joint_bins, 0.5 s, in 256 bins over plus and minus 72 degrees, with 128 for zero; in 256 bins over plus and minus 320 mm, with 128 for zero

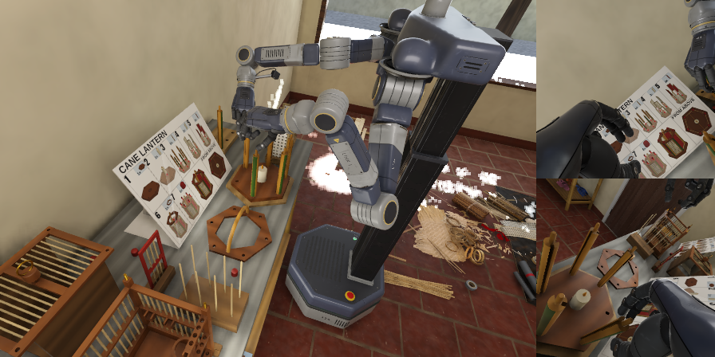R joints -49 91 108 52 -67 -89 -112, 516 116 208, 0 0 -100, -27 96 0, 30, tips 15 24 124, 24 70 125, 6 69 125, -10 40 63, -22 40 57. L joints 92 41 -43 121 72 -87 -16, 411 379 336, 36 -9 -93, -91 19 -37, 32, tips 15 -23 124, 24 -70 125, 6 -70 126, -10 -40 66, -22 -39 60. Torso joints 658. Base. Camera 226 963 735, 17 -74 -65, -95 -29 9

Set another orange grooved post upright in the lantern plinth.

136 131 125 146 124 114 107 80 128 128 128 128 128 128 128 128 128 128 128 128 128 128 129 128 128 128 128 128 128 128 85 128 128 128 128 128 128 128 128 128 128 128 128 128 128 128 128 128 128 128
